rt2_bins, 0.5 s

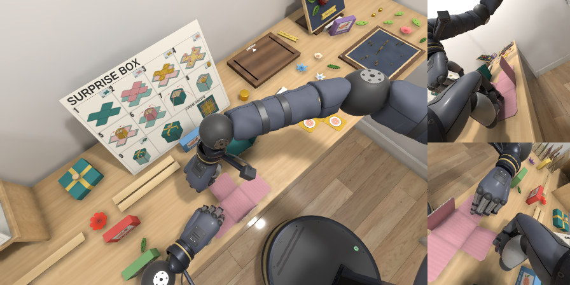R 583 41 63, -5 -25 -97, 16 95 -26, 0, tips 21 44 80, 17 47 124, 6 44 75, -10 40 66, -22 39 59. L 506 109 9, -3 -50 -86, 6 86 -50, 0, tips 21 -44 81, 17 -51 125, 6 -43 75, -10 -40 66, -23 -39 60. Base. Camera 462 134 653, 29 -30 -91, -80 -59 -6

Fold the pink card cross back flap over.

0 151 124 95 128 128 128 255 128 128 128 129 125 127 128 128 128 128 128 128 128 128 128 128 128 128 128 128 128 255 128 128 128 128 129 128 128 128 128 128 128 128 128 128 128 128 128 128
